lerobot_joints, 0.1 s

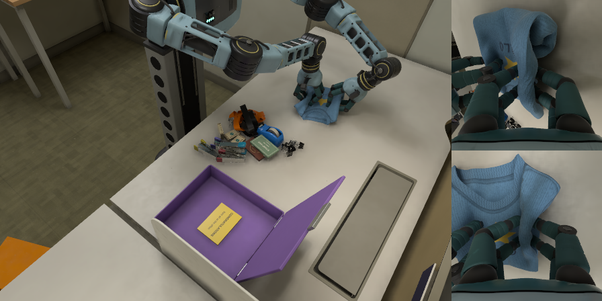R joints 72 -14 -100 64 -111 75 69, 416 155 767, 13 3 -99, -96 -24 -14, 5, tips 19 -14 128, 19 7 126, -19 9 127, -19 -11 128. L joints 75 13 -102 30 -67 98 30, 499 182 776, -53 -14 -84, 81 20 -55, 5, tips 19 10 128, 19 -11 130, -19 -11 130, -19 9 129. Torso joints 653. Base. Camera 750 -746 1563, -40 50 -77, 78 63 0
{"right_j1.pos": 72.3, "right_j2.pos": -14.4, "right_j3.pos": -100.5, "right_j4.pos": 64.3, "right_j5.pos": -110.9, "right_j6.pos": 74.6, "right_j7.pos": 69.4, "right_grip.pos": 5, "right_thumb_x.pos": 18.7, "right_thumb_y.pos": -13.9, "right_thumb_z.pos": 128.0, "right_index_x.pos": 18.6, "right_index_y.pos": 7.5, "right_index_z.pos": 126.2, "right_middle_x.pos": -18.6, "right_middle_y.pos": 9.4, "right_middle_z.pos": 126.9, "right_ring_x.pos": -18.6, "right_ring_y.pos": -10.6, "right_ring_z.pos": 127.5, "left_j1.pos": 74.9, "left_j2.pos": 13.1, "left_j3.pos": -101.6, "left_j4.pos": 30.1, "left_j5.pos": -67.5, "left_j6.pos": 98.2, "left_j7.pos": 29.7, "left_grip.pos": 4, "left_thumb_x.pos": 18.7, "left_thumb_y.pos": 9.6, "left_thumb_z.pos": 127.9, "left_index_x.pos": 18.6, "left_index_y.pos": -11.2, "left_index_z.pos": 129.7, "left_middle_x.pos": -18.6, "left_middle_y.pos": -10.6, "left_middle_z.pos": 130.1, "left_ring_x.pos": -18.6, "left_ring_y.pos": 8.9, "left_ring_z.pos": 129.1, "t1.pos": 653.2, "forward.pos": 0.0, "left.pos": 0.0, "turn_left.pos": 0.0}

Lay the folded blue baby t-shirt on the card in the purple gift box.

{"right_j1.pos": 72.3, "right_j2.pos": -14.2, "right_j3.pos": -100.7, "right_j4.pos": 64.6, "right_j5.pos": -111.7, "right_j6.pos": 73.7, "right_j7.pos": 69.8, "right_grip.pos": 29, "right_thumb_x.pos": 18.7, "right_thumb_y.pos": -24.9, "right_thumb_z.pos": 131.0, "right_index_x.pos": 18.6, "right_index_y.pos": 25.5, "right_index_z.pos": 131.2, "right_middle_x.pos": -18.6, "right_middle_y.pos": 25.4, "right_middle_z.pos": 130.9, "right_ring_x.pos": -18.6, "right_ring_y.pos": -24.6, "right_ring_z.pos": 131.5, "left_j1.pos": 74.9, "left_j2.pos": 12.8, "left_j3.pos": -101.6, "left_j4.pos": 29.4, "left_j5.pos": -67.5, "left_j6.pos": 98.4, "left_j7.pos": 29.3, "left_grip.pos": 0, "left_thumb_x.pos": 18.5, "left_thumb_y.pos": -9.4, "left_thumb_z.pos": 117.5, "left_index_x.pos": 18.6, "left_index_y.pos": 21.7, "left_index_z.pos": 107.6, "left_middle_x.pos": -18.6, "left_middle_y.pos": 23.2, "left_middle_z.pos": 107.0, "left_ring_x.pos": -18.6, "left_ring_y.pos": -23.1, "left_ring_z.pos": 106.8, "t1.pos": 653.0, "forward.pos": 0.1, "left.pos": 0.0, "turn_left.pos": 0.0}
